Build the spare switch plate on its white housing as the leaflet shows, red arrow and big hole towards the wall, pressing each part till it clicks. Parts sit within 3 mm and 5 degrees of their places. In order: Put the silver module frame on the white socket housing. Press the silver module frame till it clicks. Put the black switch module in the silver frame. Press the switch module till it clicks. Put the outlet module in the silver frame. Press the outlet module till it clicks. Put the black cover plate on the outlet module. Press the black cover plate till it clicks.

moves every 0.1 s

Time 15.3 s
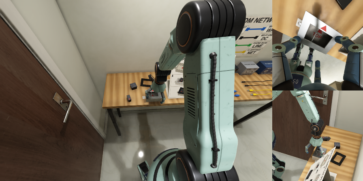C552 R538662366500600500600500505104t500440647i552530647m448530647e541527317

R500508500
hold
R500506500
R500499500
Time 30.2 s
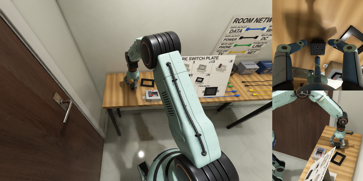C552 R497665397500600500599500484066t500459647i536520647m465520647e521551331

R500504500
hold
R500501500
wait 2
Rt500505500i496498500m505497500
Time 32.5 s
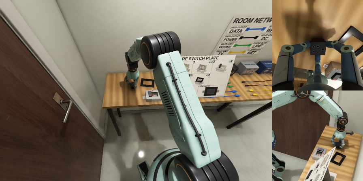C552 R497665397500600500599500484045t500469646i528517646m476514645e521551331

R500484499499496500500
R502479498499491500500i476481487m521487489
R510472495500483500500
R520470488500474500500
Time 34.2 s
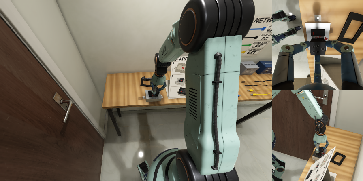C552 R537652372500600500545500589045t500468646i529516646m477514645e541525314

R500501500
R500502500
R500504500
R500505500
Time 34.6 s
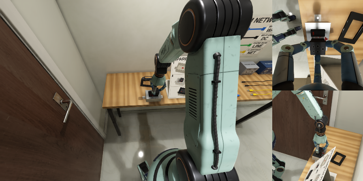C552 R537653372500600500546500589045t500468646i528516646m477513645e541525315

R500505500
R501505499m518488491
R501505499
R500505500
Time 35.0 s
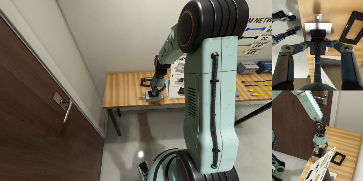C552 R537656372500600500546500589045t500468646i528516646m477514645e541526316

R500504500
R500504500
R500505500i476479487m517488492
R500505500
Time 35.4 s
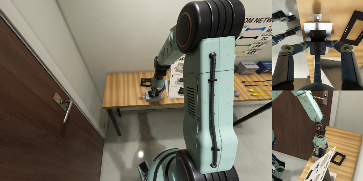C552 R537658372500600500546500589045t500468646i528516646m477514646e541528317

R500505500
R500505499
R500506499
R501508499t501523490i476479486m515489493
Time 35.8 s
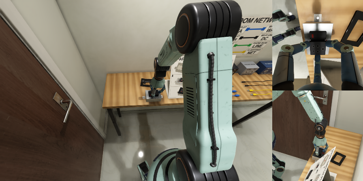C552 R537660372500600500546500589045t500468646i529516646m477513645e541528318

R501507500t501523490i477479487
R500504499
R500502499t501522491
hold
hold
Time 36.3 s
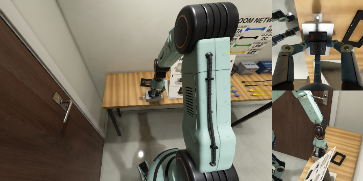C552 R537661372500600500546500589045t500469646i529516646m477513645e541530319

R500501499t501517494i481486492m511492496
Rt500506498i494494498m504497499
R500501500t500499500i501500500m499500500
Rt500497500i503501500m498501500
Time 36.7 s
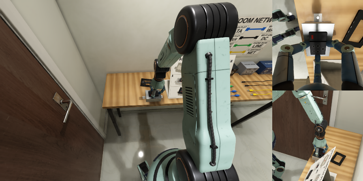C552 R537662372500600500546500589049t500467646i530518646m476514646e541530320

Rt500495500i504501500m496502499
Rt500491500i507503500m489506500
R500497500t500494500
R500493499i502502500
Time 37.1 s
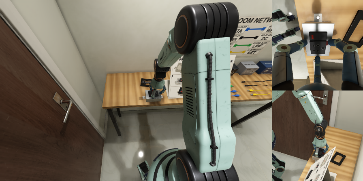C552 R537661372500600500546500589065t500459646i537520646m466519646e541530319

R501491497
R504492495
R508495488
R511498483
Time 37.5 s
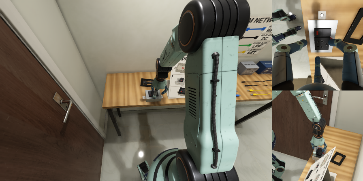C552 R540658368500600500546500589066t500459646i536521646m465520646e542526316

R511500483
R508503487
R504506493
R501509498
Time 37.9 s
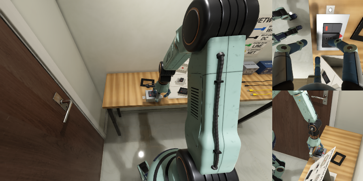C552 R543660363500600500546500589066t500459646i536520646m465520646e543525314

R500509500
R500510499
Rt500500501i500501502
R501508498i501501503
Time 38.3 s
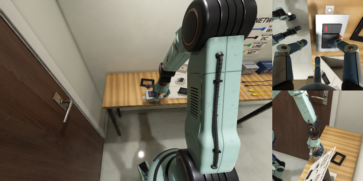C552 R542661364499600502546498589066t500459647i535520644m465520646e543525315

hold
Ri501501504
R500507499t500494500i507504504m495503501
R500503499498495498500t500482499i519512503m484509500
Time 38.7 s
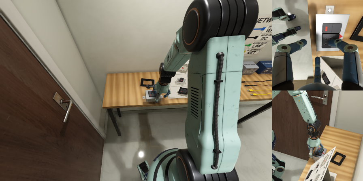C552 R543660364499600503545498589070t500456647i536521645m462522647e543525315

R500498499500488498500t500480500i525515502m483510501
R499492502506482498500i528516500m487507500
R498487505513479497500i515508498
R497484509521479495500i499499499
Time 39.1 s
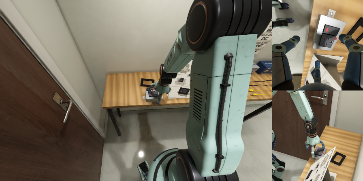C552 R542656365500598517519483597114t500438647i561536647m447530647e543521310

R495485513525481495500i493495500
R495489514520485496500
R497494512513490496500i496498500
R498496511510491495500i498499500
